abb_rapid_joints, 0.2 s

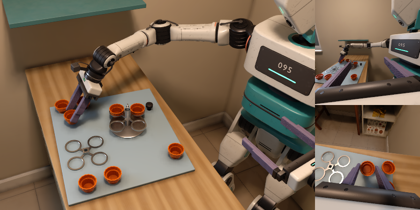R joints 72 58 -66 70 -117 67 31, 651 -511 67, 50 -17 -85, -33 -94 0, 57. L joints 39 35 -11 98 -50 90 -44, 402 105 283, -25 -97 -7, -96 24 14, 128. Torso joints 310. Camera 1064 322 901, -54 -52 -66, -72 69 5
T_ROB_R: MoveAbsJ [72.0,58.1,-66.1,69.6,-117.5,66.5,31.0], vmax, fine, tool0;
T_ROB_R: g_MoveTo 56.6;
T_ROB_L: MoveAbsJ [39.2,34.8,-11.4,97.9,-50.1,89.8,-44.0], vmax, fine, tool0;
T_ROB_L: g_MoveTo 128.0;
Set_torso [309.8];

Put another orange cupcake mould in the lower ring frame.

T_ROB_R: MoveAbsJ [71.6,62.0,-65.9,82.8,-118.6,70.8,38.3], vmax, fine, tool0;
T_ROB_R: g_MoveTo 54.5;
